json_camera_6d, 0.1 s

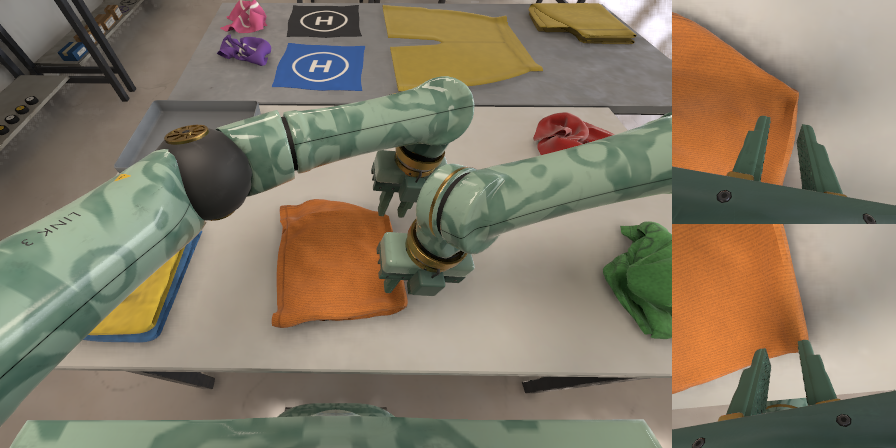R 103 97 461, -11 54 83, 99 7 9, 27. L 105 -28 542, -12 55 82, 99 6 10, 27. Base. Head 0 56. Camera 511, 0 -56 -83
{"right": {"position": [0.103, 0.097, 0.461], "rotation": [0.009, -0.836, 0.548, 0.993, 0.070, 0.091], "gripper": 0.027}, "left": {"position": [0.105, -0.028, 0.542], "rotation": [-0.004, -0.829, 0.559, 0.993, 0.064, 0.103], "gripper": 0.027}, "base": [0.000, 0.000, 0.000], "head": [-0.001, 0.978]}

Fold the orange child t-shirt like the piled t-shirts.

{"right": {"position": [0.083, 0.093, 0.451], "rotation": [0.009, -0.836, 0.548, 0.997, 0.053, 0.063], "gripper": 0.027}, "left": {"position": [0.084, -0.036, 0.534], "rotation": [-0.005, -0.829, 0.559, 0.996, 0.043, 0.074], "gripper": 0.027}, "base": [0.000, 0.000, 0.000], "head": [-0.001, 0.979]}
